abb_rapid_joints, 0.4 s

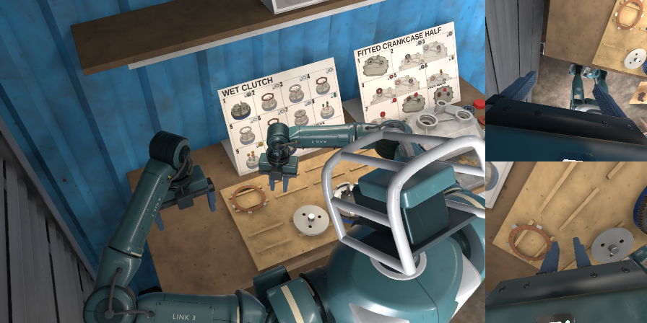R joints 89 8 -93 70 -88 88 -83, 510 5 85, -3 0 -100, -57 -82 2, 28. L joints 136 68 -98 110 -60 115 -131, 336 319 338, 0 -1 -100, 0 -100 1, 110. Torso joints 386. Base. Camera -271 389 1126, 65 -23 -73, -39 -92 -6
T_ROB_R: MoveAbsJ [89.4,7.9,-92.6,70.4,-88.3,88.0,-82.7], vmax, fine, tool0;
T_ROB_R: g_MoveTo 27.6;
T_ROB_L: MoveAbsJ [135.7,67.8,-97.6,110.5,-59.8,115.3,-131.4], vmax, fine, tool0;
T_ROB_L: g_MoveTo 110.0;
Set_torso [386.2];
Set_base [0.0,0.0,0.0];

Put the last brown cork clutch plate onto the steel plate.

T_ROB_R: MoveAbsJ [87.0,-3.0,-93.9,52.5,-90.6,85.4,-113.9], vmax, fine, tool0;
